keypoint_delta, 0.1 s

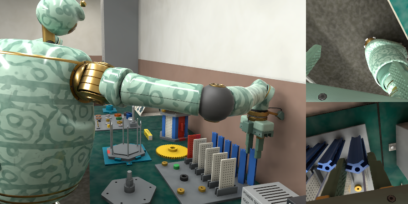R 353 335 791, 0 100 0, 30 0 -95, 34. L -514 164 1279, -1 100 0, 83 1 -55, 110. Base. Camera 487, 0 20 98, 100 -1 0

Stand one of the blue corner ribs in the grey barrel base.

R499458500502501495499501504 L500500500
